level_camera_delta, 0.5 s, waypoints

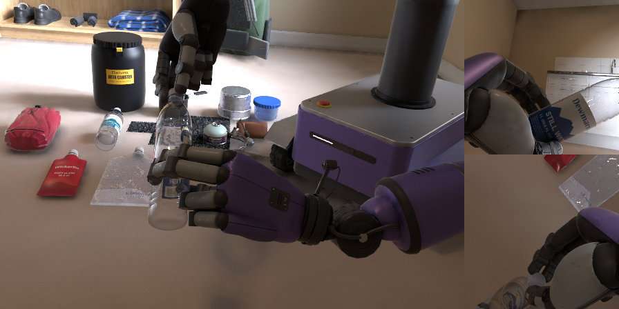R -93 329 927, 3 54 -84, -44 76 48, 19, tips 27 59 217, 42 104 220, 11 105 219, -17 72 101, -38 72 92. L -74 440 739, -87 29 40, 47 74 49, 61, tips 27 -39 217, 41 -126 219, 11 -126 218, -18 -76 98, -39 -73 89. Camera 755, 3 45 89, 100 -7 0

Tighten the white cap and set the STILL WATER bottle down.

R499499500503562400485t503530490i497484494m499487494r500504497l500501498 L501501500501500500485t504470493i498517496m499512497r500499499l501500500
